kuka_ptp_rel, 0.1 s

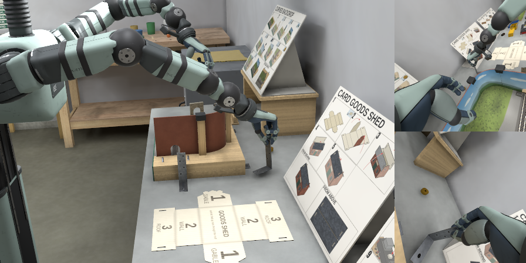R joints 107 1 18 55 3 -6 -30, 728 -98 102, 20 -3 -98, 90 40 17, 0, tips 12 34 105, 20 44 106, 5 45 105, -8 32 49. L joints 120 47 73 98 50 -15 -48, 546 140 261, -13 -28 -95, -91 42 0, 43, tips 12 -11 104, 20 -67 105, 5 -68 106, -8 -34 55. Torso joints 782. Base. Camera 490 -1288 590, 3 94 -35, 100 -5 -5

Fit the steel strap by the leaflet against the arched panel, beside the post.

R: PTP_REL {A1 0.13, A2 0.04, A3 0.00, A4 0.16, A5 0.00, A6 0.02, A7 0.00}
L: GRIP(43.6)
